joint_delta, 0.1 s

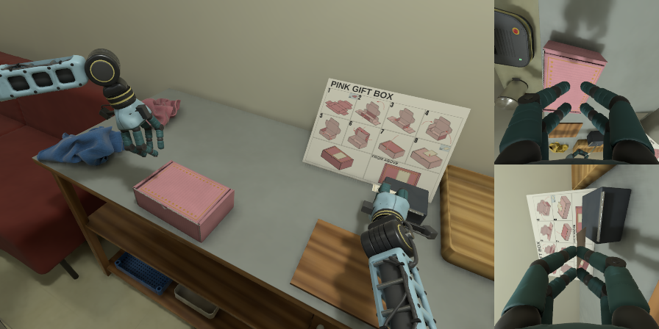R joints 54 48 -58 73 17 -21 -127, 750 -341 147, 96 4 -29, -29 -1 -96, 0, tips 19 -5 131, 19 6 130, -19 5 130, -19 -6 130. L joints 94 57 -88 95 98 -78 -129, 537 230 178, 16 -26 -95, 96 25 10, 14, tips 18 13 131, 19 -17 131, -19 -16 131, -19 13 131. Torso joints 660. Base. Camera 151 -272 614, 68 38 -63, 52 -85 5

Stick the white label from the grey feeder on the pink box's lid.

R403486585660382367558500t500513493i500484491m500485492r500517491 L518394465447396478464494t500499500i500505500m500504500r500498500 B500500500
